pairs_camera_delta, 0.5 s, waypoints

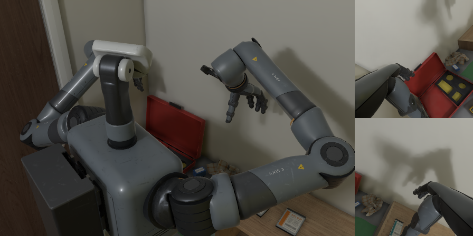R 205 -18 1048, 1 83 56, 79 -35 51, 96, tips 17 -13 122, 29 106 123, 6 107 125, -18 107 121. L -200 -106 1343, 0 83 56, -79 35 -51, 96, tips 17 13 122, 29 -106 123, 6 -107 125, -18 -107 121. Base. Camera 1855, 0 -82 -57

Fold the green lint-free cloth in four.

R: position x=+5 y=+5 z=-7 rotation rx=+0.4 ry=-0.1 rz=+0.3 | L: position x=+5 y=+2 z=-8 rotation rx=+0.4 ry=+0.0 rz=+0.2 | base forward=-119 left=+7 turn_left=-7.4
